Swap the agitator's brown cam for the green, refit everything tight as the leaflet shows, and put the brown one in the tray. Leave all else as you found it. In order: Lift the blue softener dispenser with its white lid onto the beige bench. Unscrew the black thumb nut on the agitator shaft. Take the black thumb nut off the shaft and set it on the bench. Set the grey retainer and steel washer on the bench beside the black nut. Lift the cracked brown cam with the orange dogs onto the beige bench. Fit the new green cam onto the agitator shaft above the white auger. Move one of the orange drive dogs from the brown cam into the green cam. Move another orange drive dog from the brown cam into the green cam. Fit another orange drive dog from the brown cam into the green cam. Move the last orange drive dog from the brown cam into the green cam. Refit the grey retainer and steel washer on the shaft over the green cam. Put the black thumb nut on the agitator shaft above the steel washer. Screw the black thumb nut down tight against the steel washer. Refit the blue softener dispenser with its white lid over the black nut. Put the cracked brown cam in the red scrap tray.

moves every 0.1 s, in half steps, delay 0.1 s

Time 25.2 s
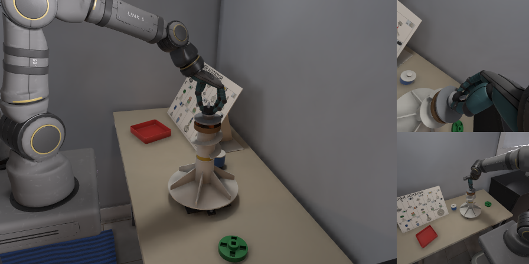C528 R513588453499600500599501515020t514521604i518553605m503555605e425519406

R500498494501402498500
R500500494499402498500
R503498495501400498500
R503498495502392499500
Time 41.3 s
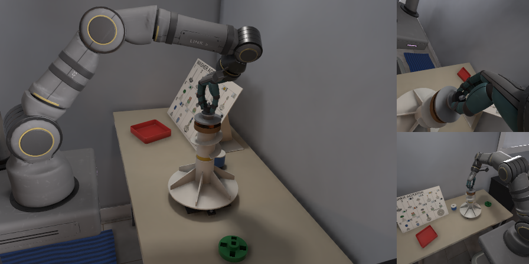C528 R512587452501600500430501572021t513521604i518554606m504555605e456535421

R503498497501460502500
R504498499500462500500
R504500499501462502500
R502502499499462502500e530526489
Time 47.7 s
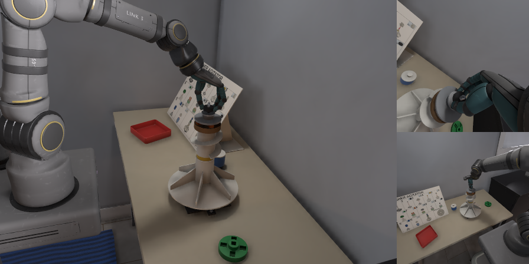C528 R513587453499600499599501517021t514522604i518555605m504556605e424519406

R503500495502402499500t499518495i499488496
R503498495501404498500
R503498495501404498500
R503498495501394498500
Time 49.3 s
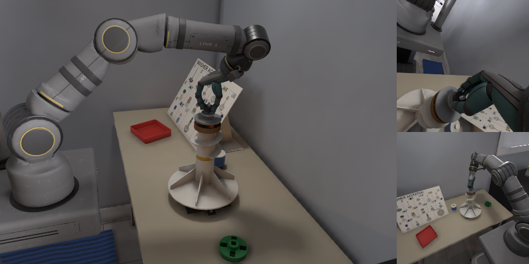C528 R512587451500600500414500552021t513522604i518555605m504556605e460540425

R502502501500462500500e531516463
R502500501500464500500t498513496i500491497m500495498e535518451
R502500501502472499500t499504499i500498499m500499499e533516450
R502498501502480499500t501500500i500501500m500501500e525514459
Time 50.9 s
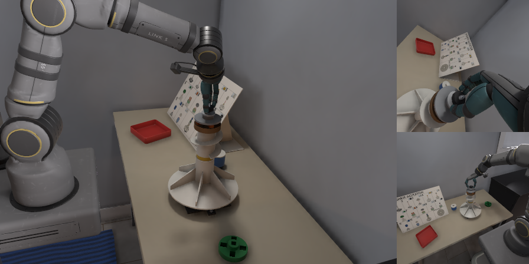C528 R513587452499600500538501593035t513516605i517563605m503563605e436521405

R502500499499614498500
R502498501499606498500
R505498503501600498500
R505498503502602499500
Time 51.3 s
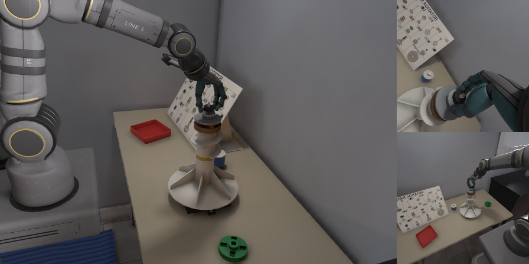C528 R512587452499600499583501555034t513516605i517563605m503563605e424519404

R504498501501608498500
R506496498499614498500
R508496498499626496500
R508496498499638496500
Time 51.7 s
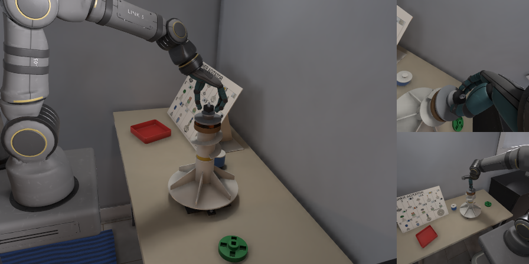C528 R513587452498600500599502489034t513516605i517563605m503563605e425519406

R505498496499648496500
R503500497499652498500t500501500i500499500m500499500
R501500496499632498500t500505500i500495500m500496500
R501502498498600501500
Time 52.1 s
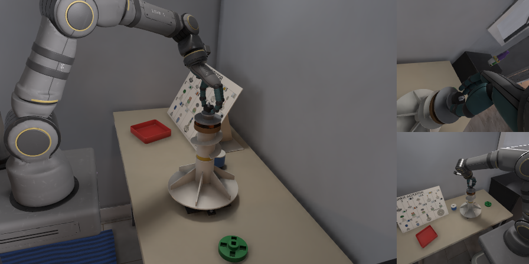C528 R513587452500600501557501418033t513517605i517562605m503562605e440524415

R499500496498560501500t500505500i500495500m500496500
Rt500499500i500495500m500496500
Ri500495500m500496500
Ri500499500m500496500
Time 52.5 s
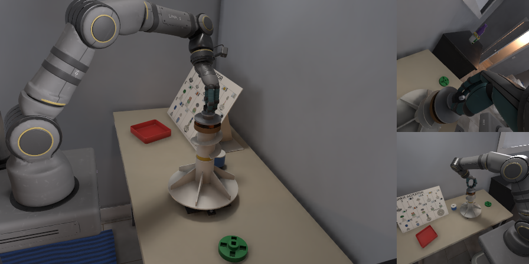C528 R513587452500600500524500403025t512519605i517557605m503557605e449530422

Ri500501500m500495500
Rt500503500i500498500m500501500
Rt501509498i500494498m500499499
Rt501514497i500491497m500497498
R500502500t501514496i500490497m500495498
Rt501513497
hold
R502500499
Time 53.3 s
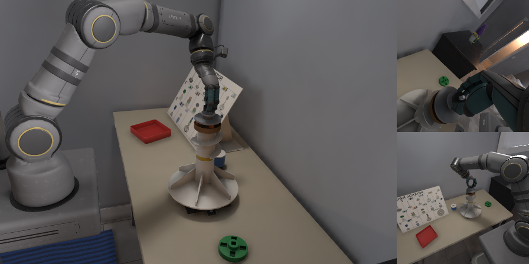C528 R513587452500600500524500403022t513521604i518554605m503556605e449530422

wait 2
R500500500500482500500
R500500500500458500500
R500500500500418500500
R501500502502384499500
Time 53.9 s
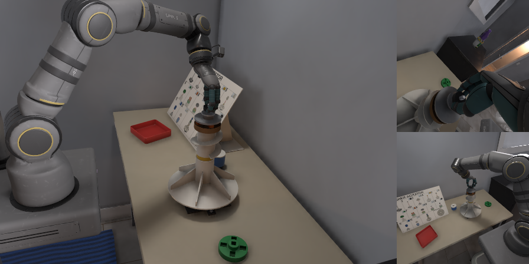C528 R513587452500600500538500407021t513521604i518554605m503555605e447529421

R500500500500360500500
R498500501500352500500
R498500501500360500500t500514496i499491497m501495498
R498500501500370500500t500516496i499489497m501494499
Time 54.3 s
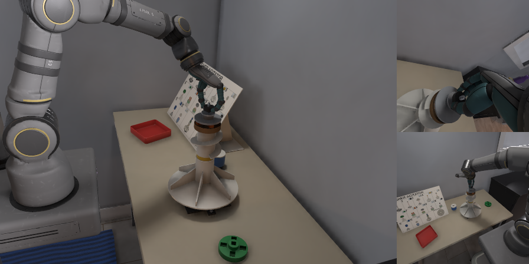C528 R513587452500600500593500462021t514521604i518554605m503555605e433521411

R498500501500382500500t500518495i499488496m501494498
R499500498502392499500t500517495i499487496m500493498
R501500498502398499500
R501500498502400499500
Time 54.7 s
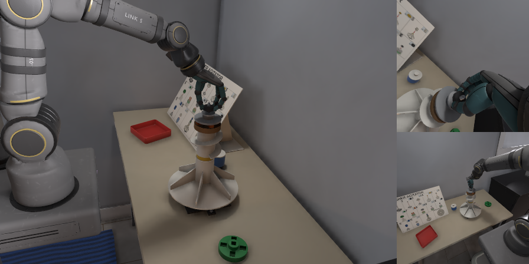C528 R513587452499600499597501523020t513522604i519555605m503556605e423519405

R501500498502396499500
R501500498502392499500
R501500498502380501500
R501500498502366501500
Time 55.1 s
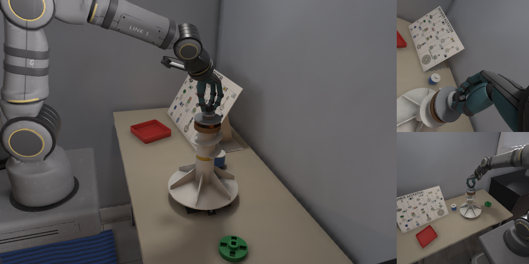C528 R512587452500600499561501580020t514522604i519555605m503556605e427519404

R503500497502354501500
R503500497502348501500
R503500497501346502500
R503500497501346502500
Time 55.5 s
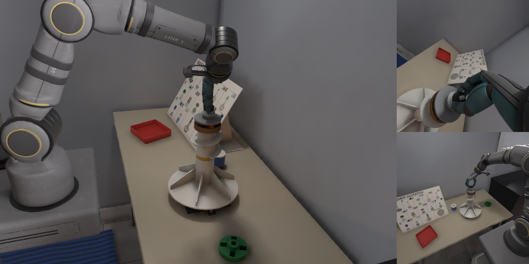C528 R512587452501600499481501598020t514521604i519554605m503555605e443524405

R503500497501346502500
R503500497499346502500
R503500497499378504500e578594543
R502496499499428504500t499517495e553566515
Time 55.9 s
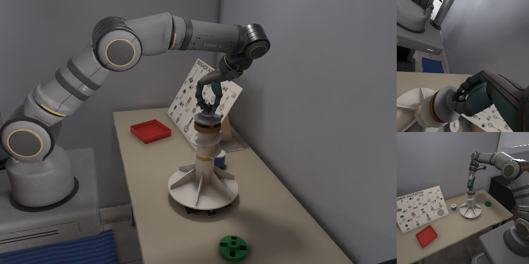C528 R512587452501600500417501555021t514521604i519554605m503555605e463538411

R502494499
R502492499500492500500
hold
R502498499
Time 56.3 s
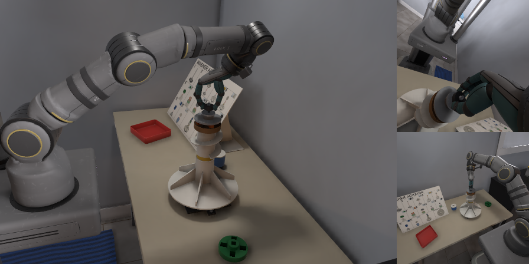C528 R512586451500600501403500526021t513521604i519554605m503555605e469546413

hold
hold
R502492499499530502500t498516496i498488496
R500484500499560502500t498514496i498489496
R500474500500588500500t498512497i499490497m501494498
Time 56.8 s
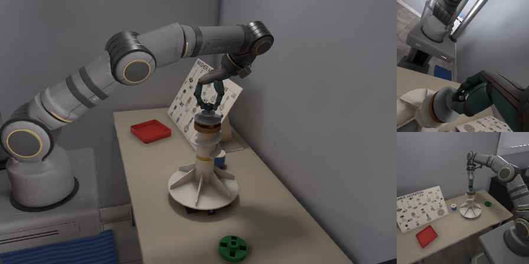C528 R512586451500600500406500533021t513521604i518554605m503555605e469545412

R501466502500592500500i499491497m501495498
R502456499501570502500t498511497
R503452495501540502500
R507464481501518502500i500492498
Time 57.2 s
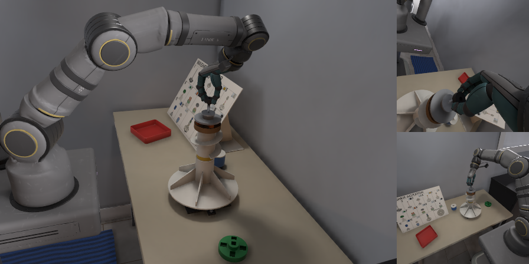C528 R512581452500600500428500570021t512521604i518554605m504555605e461536405

R508486464500510500500t501507499i500496499m500497499
R513518441500516500500
R516548424500524500500
R520572410500532500500
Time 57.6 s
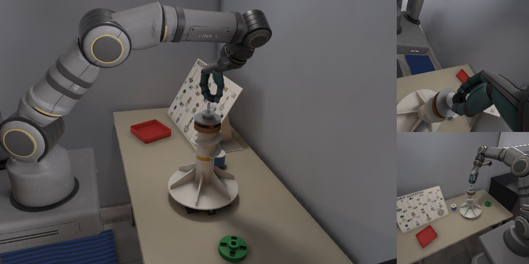C528 R514579445500600500437500578022t511520604i518553605m503555605e459534403

R525584404500536500500
R531596409500538500500
R539602421500538500500t502509498i499495499
R546610438500540500500t502510498e527528465
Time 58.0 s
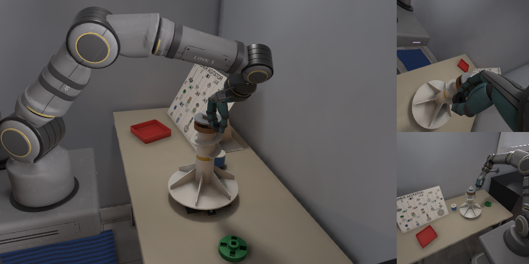C528 R518593430500600500455500589022t511520605i518554605m503555605e457532396

R553616454500540500500t502511497i499494498m501496498
R557620474500540500500i500493498
R562620489500538500500m500496499
R565620499498538499500
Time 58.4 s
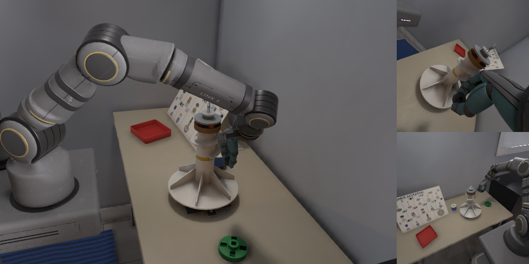C528 R526611423500600501474499597022t512520604i517554605m504555605e463538391

R566620503499538498500
R566620503499540498500
R564620505499540498500
R562614506499538498500
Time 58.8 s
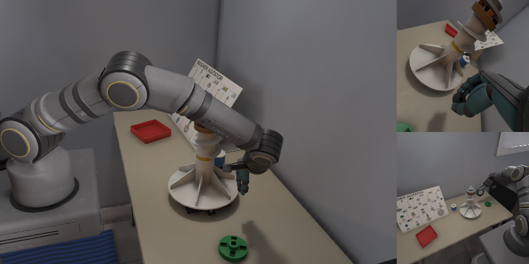C528 R538634423499600500499500600022t512520604i518554605m503555605e472550390

R558606505499534498500
R547590504499526498500
R535576504499516498500
R522564504
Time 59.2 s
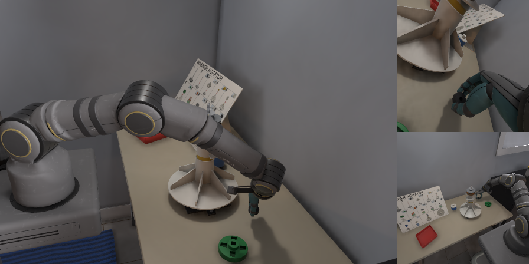C528 R548652423500600500518500598022t512520604i518554605m503555605e479563391

R511556503t501508498i499494498
R504540501t501507499i499495499m501497499
R502522499
hold
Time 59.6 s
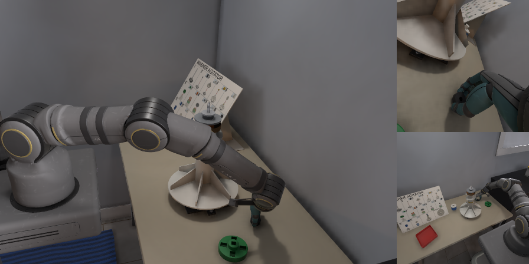C528 R550661424500600500520500598022t512520604i517554605m504555605e481572392

hold
R500502500t501509498i500495498
Rt501510498i500494498m500497499
Rt501511498
hold
Rt500506499i500497499m500498499
R500500500t500499500i499500500m501500500
Ri500501500m500501500
Rt500498500i500502500m500502500
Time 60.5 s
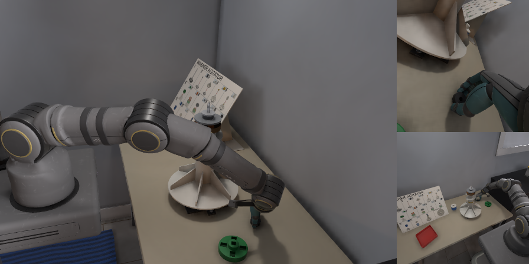C528 R550661424500600500520500598023t512519604i518554605m504555605e481573392

Rt500498500i500502500m500503500
Rt500497500i500503500m500503500
R500484500t500492500i500511500m500509500
R500456500t500488500i500516500m500514500
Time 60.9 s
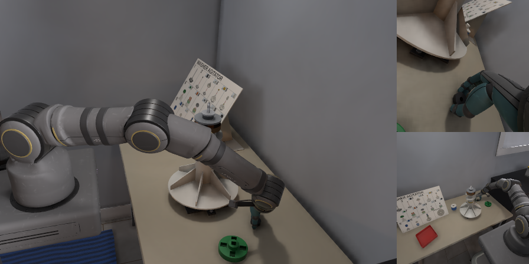C528 R550661424500600500520500598029t512516604i518557605m504559605e481573392

R498430501t501484500i500519500m499517500
R493412504t501482500i500518500m499518500
R483404514500504500500t501484499i500515500m500518500
R470398524501512502500i500512499m500513500
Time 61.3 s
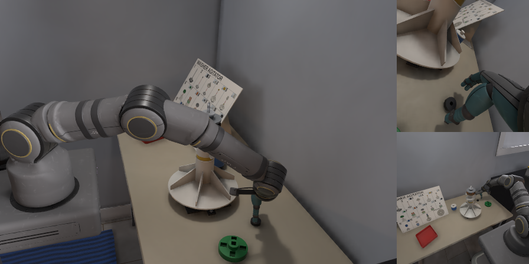C528 R549652424500600500520500598065t513500605i518577606m503577605e480566391

R458392534501518502500t500495499
R448388541501522502500
R442386543500524500500
R441386545500524500500
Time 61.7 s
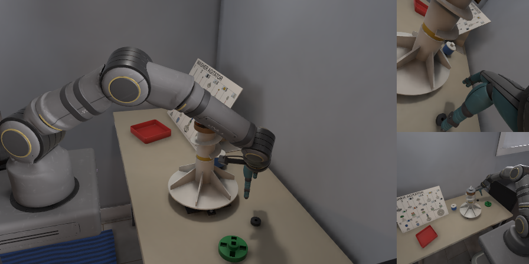C528 R542632430500600500530500595080t513489603i518588605m504589605e472548392

R441386545500526500500
R441386545501526502500
R443384545501526502500
R443384545502524501500
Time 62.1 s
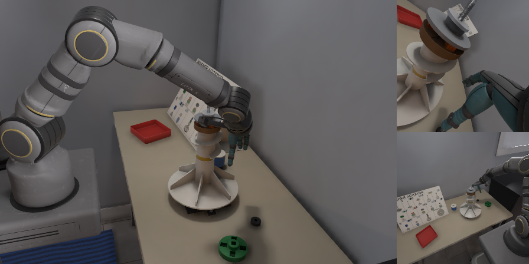C528 R532612437500600500545500590080t513489603i518588605m504589605e456532397

R443384545502524499500
R441386545500524500500
R443390545501524502500
R446398542501522502500
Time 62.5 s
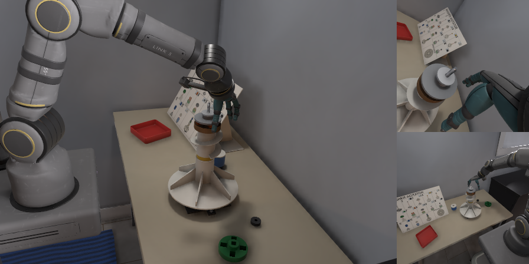C528 R523595444501600500556499583080t513489603i518588605m504589605e439522402

R454418535501520502500
R463450528500514500500
R475488520500508500500
R487524512
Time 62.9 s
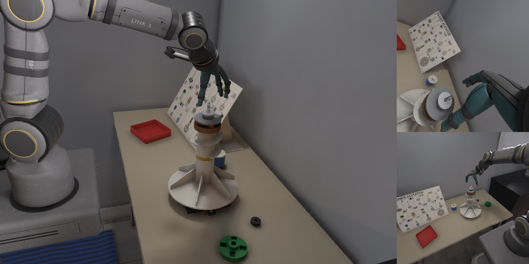C528 R514580451501600500566500575080t513489603i518588605m504589605e427519404

R495546504
R500558500
R501560498
R502560499
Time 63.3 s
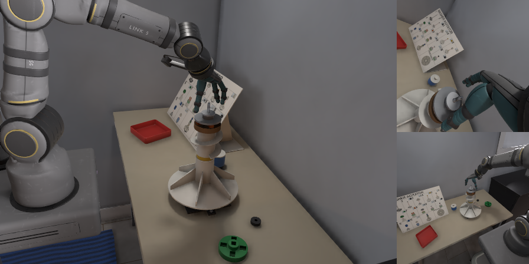C528 R513587452501600500566500575080t513489603i518588605m504589605e426519404

R502548499t500510502i500495501m500495500
R502532499i500495501
Rt500508501i500497500m500495500
Rt500504500i500501499m500495500
